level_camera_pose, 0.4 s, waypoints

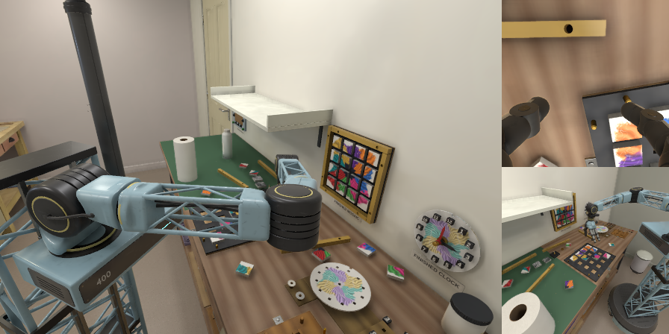R 138 683 917, -1 100 5, -99 0 -17, 84, tips 0 -55 176, 30 121 160, 0 53 178, -30 125 157. Base. Camera 1734, 0 42 91, 100 -1 0
R535671479499600505401500483084t500500500i500500500m500500500r500500500 B500500500

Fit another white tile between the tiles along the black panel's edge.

R571671470501600509400502499085i500504496
